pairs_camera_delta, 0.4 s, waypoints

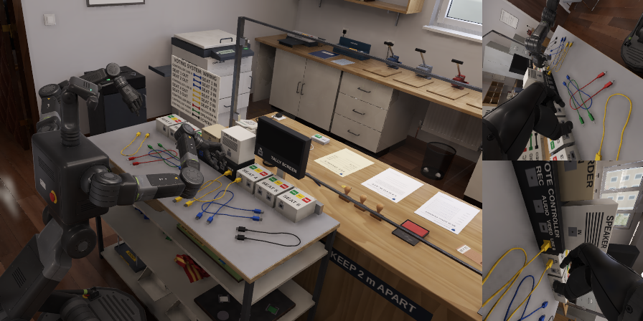R -95 22 1915, 50 87 -3, 63 -33 70, 17, tips 15 24 124, 16 69 126, 6 43 74, -10 40 66, -21 39 60. L -531 -242 2100, 17 72 68, -68 -42 61, 20, tips 15 -22 124, 15 -71 126, 6 -43 74, -10 -40 66, -21 -39 60. Base. Camera 1941, 9 -87 -49

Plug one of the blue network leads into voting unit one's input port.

R: position x=+0 y=+0 z=+0 grip=+1 thumb thumb_x=+0 thumb_y=-1 thumb_z=+0 index index_x=+0 index_y=+0 index_z=+0 middle middle_x=+0 middle_y=+0 middle_z=+0 ring ring_x=+0 ring_y=+0 ring_z=+0 little little_x=+1 little_y=+0 little_z=+0 | L: position x=-1 y=+0 z=+1 rotation rx=-0.2 ry=+0.0 rz=-0.1 grip=+1 thumb thumb_x=+0 thumb_y=+0 thumb_z=+0 index index_x=+0 index_y=-1 index_z=+0 middle middle_x=+0 middle_y=-1 middle_z=+0 ring ring_x=+0 ring_y=+0 ring_z=-1 little little_x=+0 little_y=+0 little_z=+0 | base forward=-7 left=+96 turn_left=-0.2
